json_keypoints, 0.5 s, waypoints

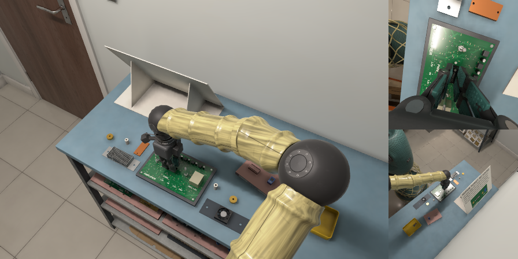R 676 -74 52, 0 -1 -100, 95 -30 0, 13. Base. Camera 129 -306 997, 59 15 -79, 22 -98 -3
{"arm": {"points": [676.4, -73.7, 172.5, 660.1, -69.5, 52.5, 691.7, -79.5, 52.5]}, "base": [0.0, 0.0, 0.000]}

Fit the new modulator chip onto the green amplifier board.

{"arm": {"points": [675.7, -74.7, 165.8, 665.5, -72.4, 45.9, 684.8, -78.5, 45.8]}, "base": [0.0, 0.0, -0.001]}
